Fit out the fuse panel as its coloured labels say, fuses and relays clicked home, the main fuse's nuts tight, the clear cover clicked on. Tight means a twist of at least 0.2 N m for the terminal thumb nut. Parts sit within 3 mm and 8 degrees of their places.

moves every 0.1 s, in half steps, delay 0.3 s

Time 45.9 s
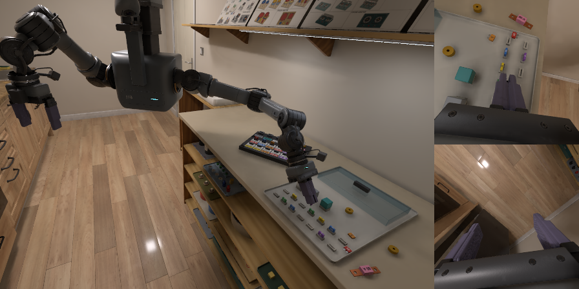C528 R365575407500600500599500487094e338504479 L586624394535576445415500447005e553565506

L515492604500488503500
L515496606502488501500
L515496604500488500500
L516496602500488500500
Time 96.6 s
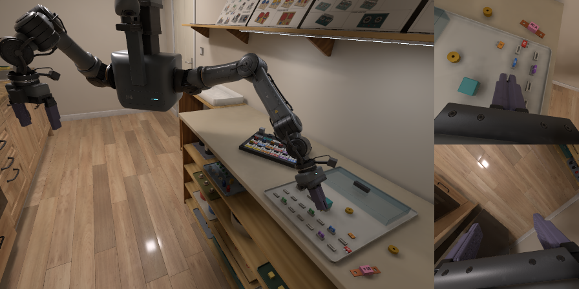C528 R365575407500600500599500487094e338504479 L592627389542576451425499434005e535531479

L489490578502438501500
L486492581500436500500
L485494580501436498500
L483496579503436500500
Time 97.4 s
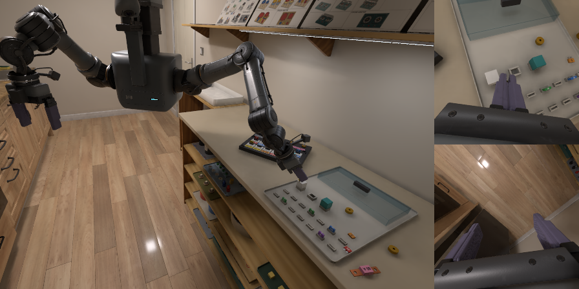C528 R364574407500600500599500487094e338504479 L586622423564576505508499400005e530524477

L478498580500436500500e479496478
L476498579502436501500e482498480
L476500579502436501500e486500485
L474500577502436501500e491500491
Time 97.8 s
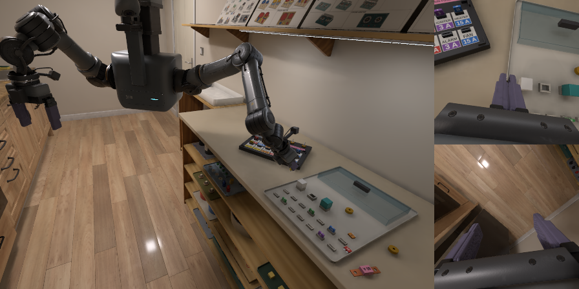C528 R364574407500600500599500487094e338504479 L582621441555577533553499415005e527524474

L473502576500436500500e495498497
L474500575500436500500e497496500
L472500574500436503500e503496507
L472502574500436503500e513498516
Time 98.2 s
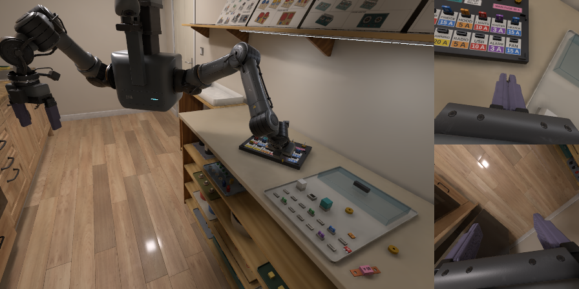C528 R365575407500600500599500487094e338504479 L576621458533577555586499449005e526524473

L473504572500438500500e520496524
L472504571500438500500e524494532
L471504568500438500500e527492541
L472504566500438500500e531492549
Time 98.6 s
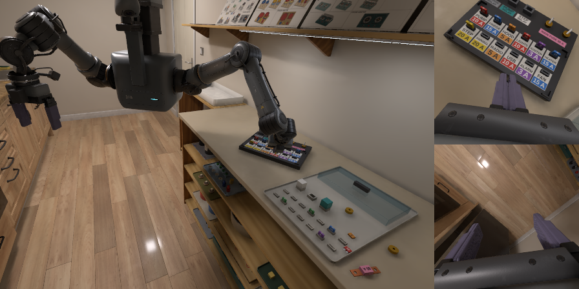C528 R365574407500600500599500487094e338504479 L570622474504577564600500495005e528522476

L472504566500438500500e540494565
L474506565499438502500e542496576
L475508563499440502500e537496583
L478510555500446500500e534500583
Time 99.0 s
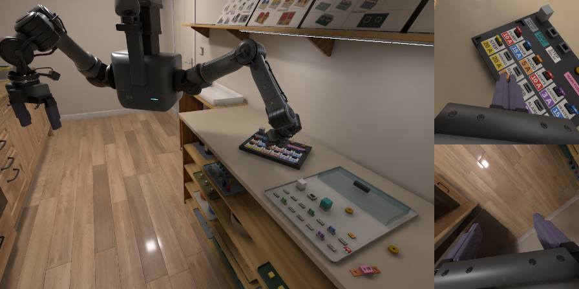C528 R364574407500600500599500487094e338504479 L564622489474577558591499541005e535521488

L480512545502452501500e530506578
L485514531502460501500e524512563
L492516519500470500500e517512549
L497510508500484500500
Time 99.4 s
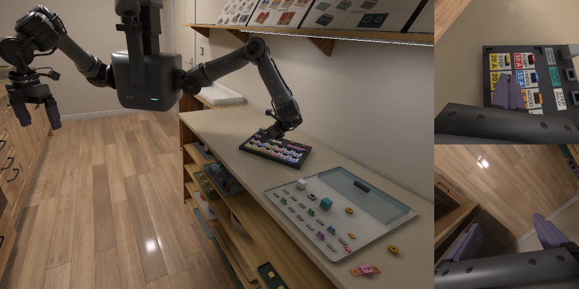C528 R365574407500600500599500487094e338504479 L559625501452577543566500575005e543521506

L500502503
hold
hold
L500504500
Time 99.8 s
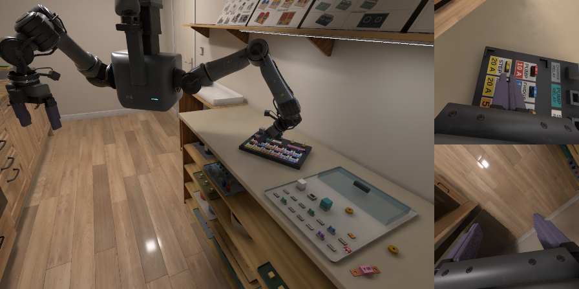C528 R364574407500600500599500487094e338504479 L558627503446577535555500584005e545522513

L498508499
L500510500
L501512498498500499500
L500514500
L500516500
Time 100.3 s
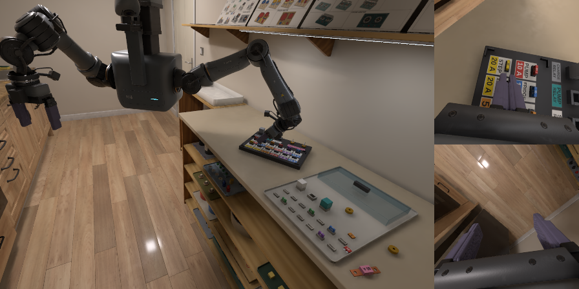C528 R365575407500600500599500487094e338504479 L558628503446577536555500584005e546523513

L499518502
L499522502
hold
hold
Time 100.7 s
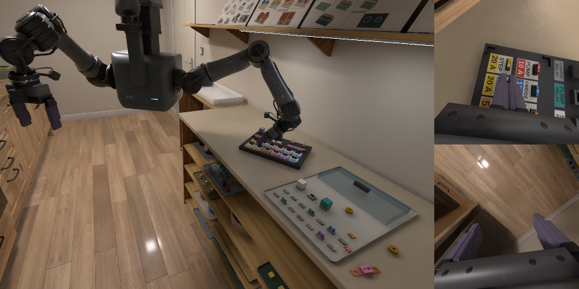C528 R365575407500600500599500487094e338504479 L558629503446577535554500584005e546524513

L499508502
L499502502500500500518
L500500500
hold
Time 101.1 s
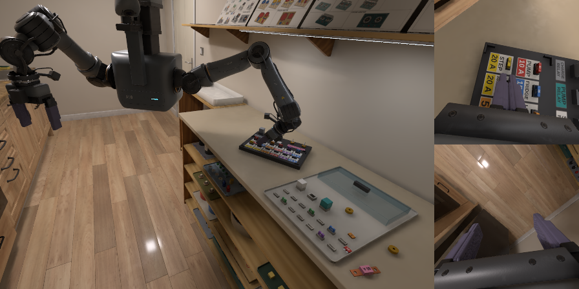C528 R365575407500600500599500487094e338504479 L558630503446577535554500584005e547525513

hold
hold
hold
L500498500
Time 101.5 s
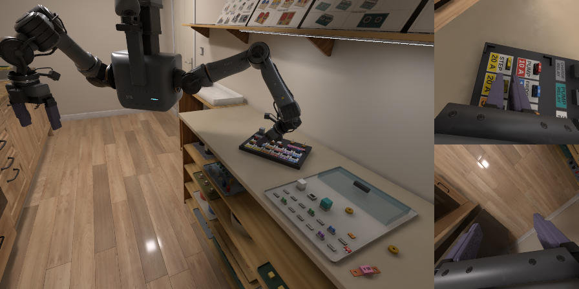C528 R365575407500600500599500487094e338504479 L558631503446576535554500584023e547525513

L500486500
L502472497498500499522
L512466476496504495500
L522470452494506488500
L533478426488510482500
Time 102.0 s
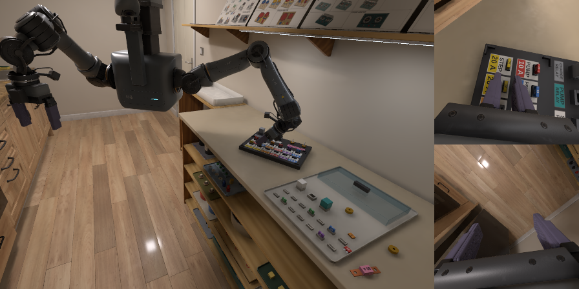C528 R365574407500600500599500487094e338504479 L558627503446577535554500584023e546523513

L542484407483512478500
L547490396482514477500
L550494391480516473500e492500470
L550498388475516473500e493500475
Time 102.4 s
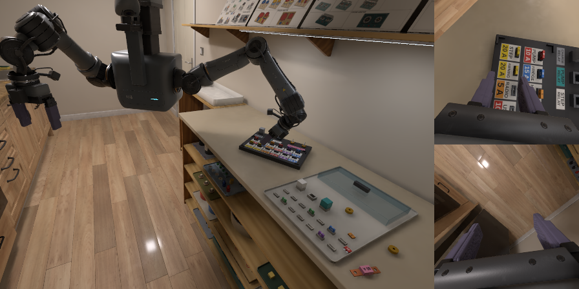C528 R365575407500600500599500487094e338504479 L565622488459586531560500580045e543520509

L551498387474516471500
L552500385473516473500
L551500384473516476500
L552502385471516475500
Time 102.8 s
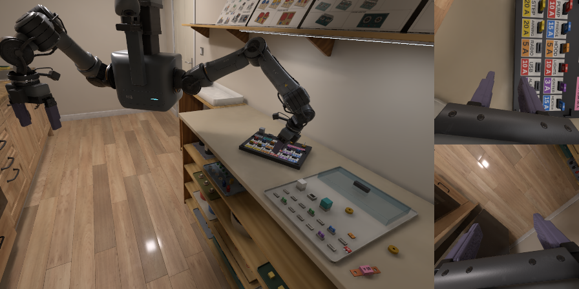C528 R365575407500600500599500487094e338504479 L576621463480596519569500572045e542521502

L552502385471516475500
L549504385470516476500
L549504383469516478500
L549506383469516478500
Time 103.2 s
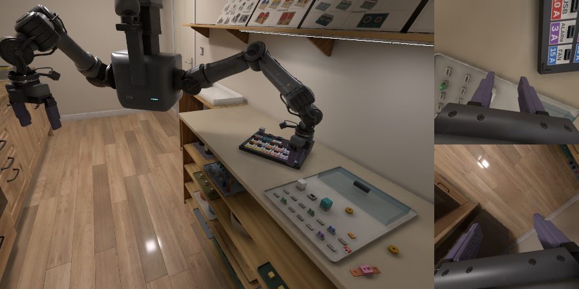C528 R365575407500600500599500487094e338504479 L587621438499600500578500563045e542526495

L549508385469518478500
L543510398469516481500
L536512415472512485500
L528516436476510488500
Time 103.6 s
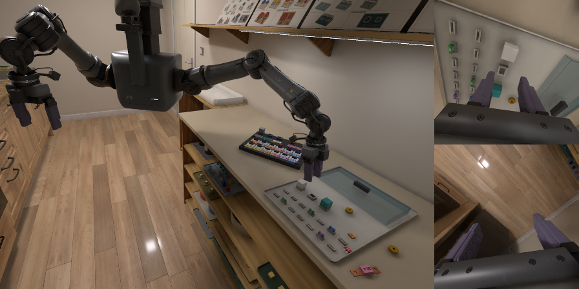C528 R365574407500600500599500487094e338504479 L598622412514597478585500552045e541534487

L518518457483508490500
L509512480
L502504494497502498500
L501500498
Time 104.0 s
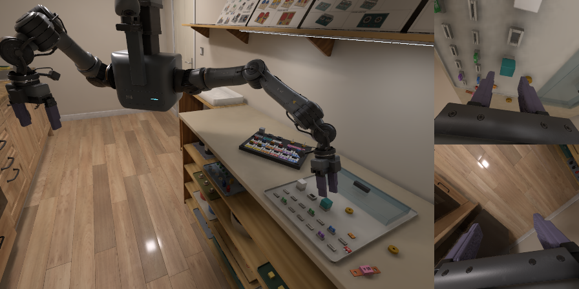C528 R365574407500600500599500487094e338504479 L604626398520590461589500546045e541541483

hold
L500504500
L500520500
L502536501500498500500
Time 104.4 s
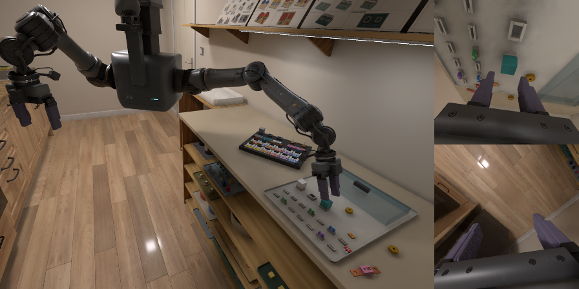C528 R365575407500600500599500487094e338504479 L604626397520589460589500545045e542542483

L502542501
L501534498
L500518500
L500506500
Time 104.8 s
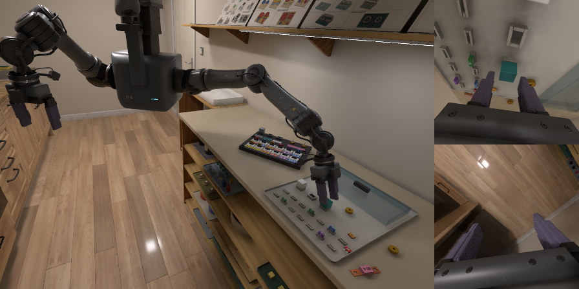C528 R364575407500600500599500487094e338504479 L604632397520589460589500545045e542546482

hold
L500500500500500500460
L500500500500500500460
L500500500500500500460
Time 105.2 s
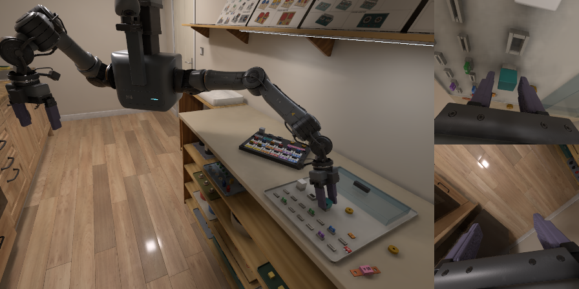C528 R365575407500600500599500487094e338504479 L604635397521589460589500546045e542547481

hold
hold
L500500500500500500466
hold
hold
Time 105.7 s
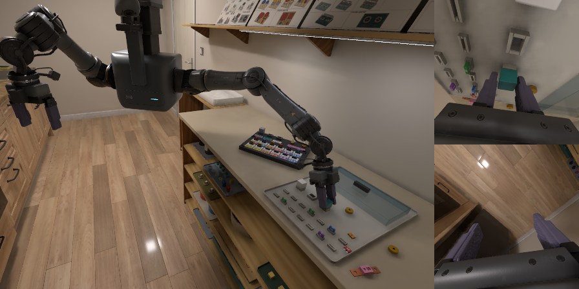C528 R365575407500600500599500487094e338504479 L604635397521589460589500546028e542547481

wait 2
L500478500
L500458503500502500500
L498456513500512500500e506466526
L494466530500524500500e513464541
L490474549500532500500
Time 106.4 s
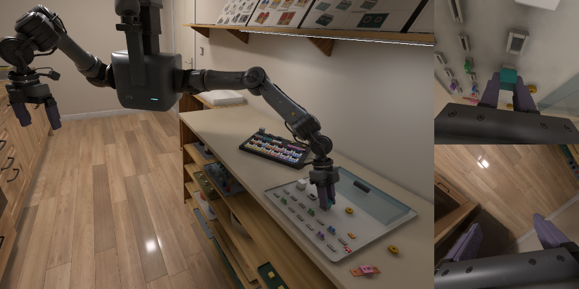C528 R364575407500600500599500487094e338504479 L604632397521589459589500545027e542545482

L487480560500534500500
L484486564500536503500
L484490567502538501500
L486490568500538500500
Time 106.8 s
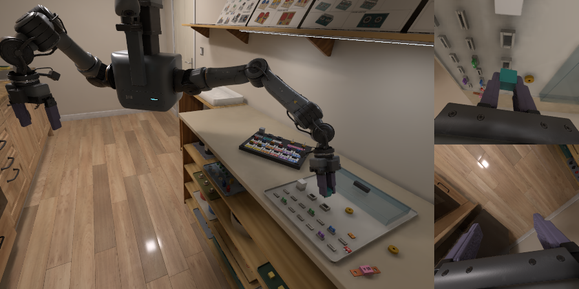C528 R365575407500600500599500487094e338504479 L603624405513589456596500528027e546537495

L486490568500538500500
L485492570502538501500
L485492570502536501500e497472535
L486494568500536500500e495472531
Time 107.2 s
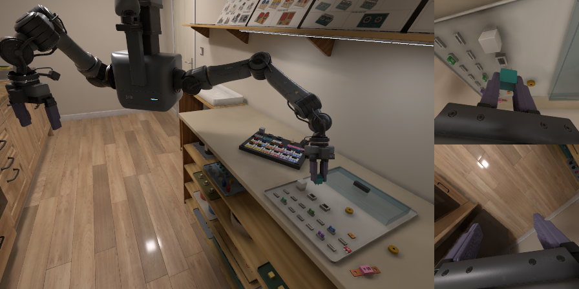C528 R365575407500600500599500487094e338504479 L599622420500589454600500500027e549533508

L487494570500536500500
L486496571502536501500
L485496570500538503500
L486496568499538502500
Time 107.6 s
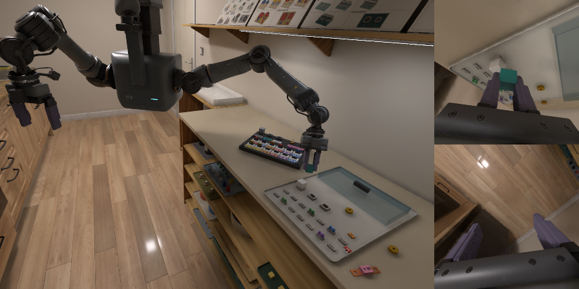C528 R365574407500600500599500487094e338504479 L596621435488589456596500472027e548527516

L486498571500536500500
L486498571500536500500
L486498571500536500500
L487498570502536501500
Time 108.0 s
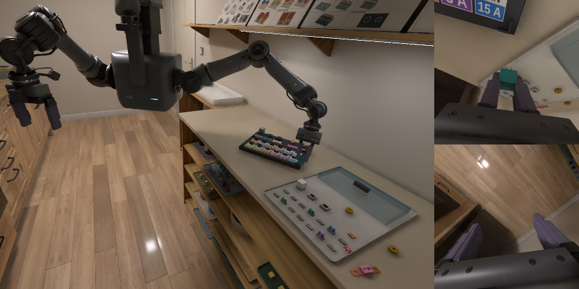C528 R365575407500600500599500487094e338504479 L593620450475589461584500446027e546523521

L487498570502538501500
L488498572500538500500
L488500572500536500500
L486500571500536500500
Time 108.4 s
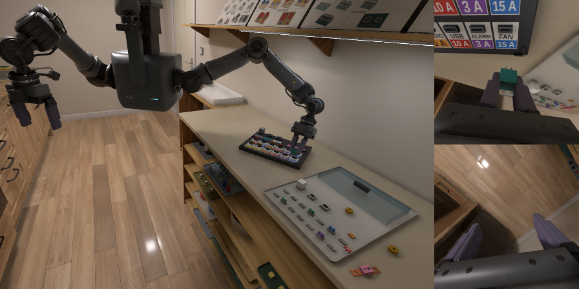C528 R364575407500600500599500487094e338504479 L590619466465589470566500425027e545520522

L486500571502536501500
L488502572502536501500
L489502573500538500500
L489502573500538500500
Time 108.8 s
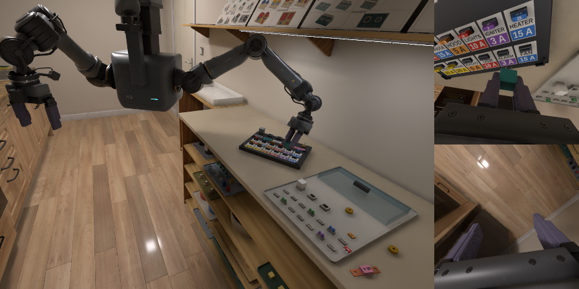C528 R365575407500600500599500487094e338504479 L587619482459589480542500409027e543516522

L488502572500536500500
L488502572500536500500
L491502572502536501500e492498463
L491504572502536501500
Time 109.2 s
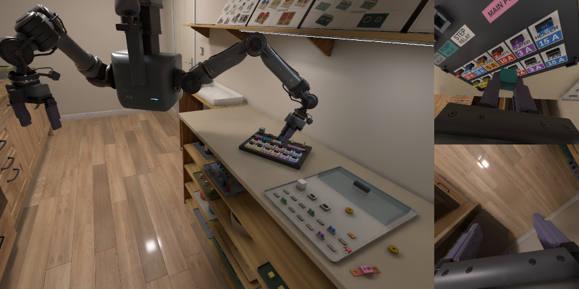C528 R365575407500600500599500487094e338504479 L584620498455589493515500401027e541514518

L489506573500538500500
L489506573500538500500
L492508570500536500500
L492510566500536500500
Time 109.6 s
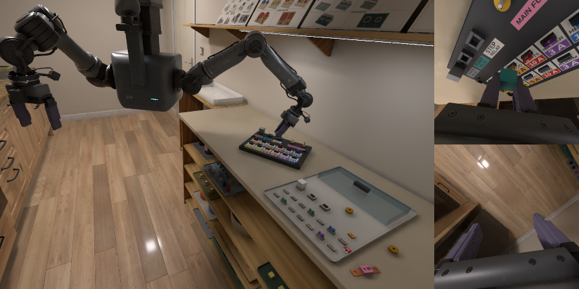C528 R365575407500600500599500487094e338504479 L582621514455589506487500401027e539514510

L494512560501536498500
L496514544500532500500
L496514529502528501500
L498508516502516501500
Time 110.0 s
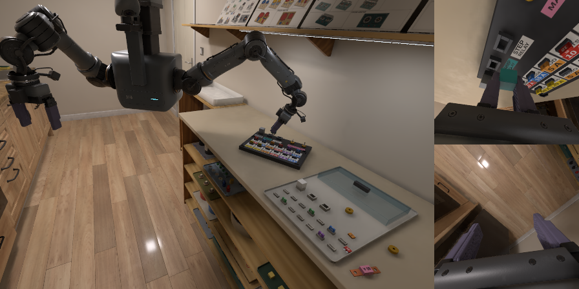C528 R365575407500600500599500487094e338504479 L580623530458589518460500408027e539516501

hold
hold
hold
hold
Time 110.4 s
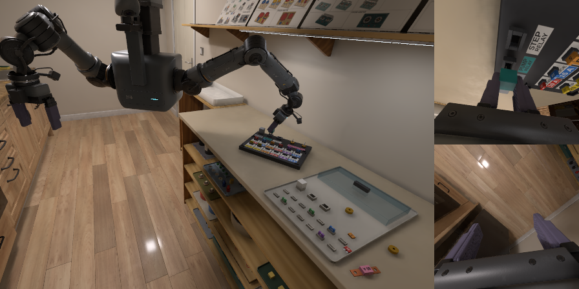C528 R364574407500600500599500487094e338504479 L580625535462589525445500416027e539519497

hold
L500506500498502499500
L500510500
L498514499
L500516500
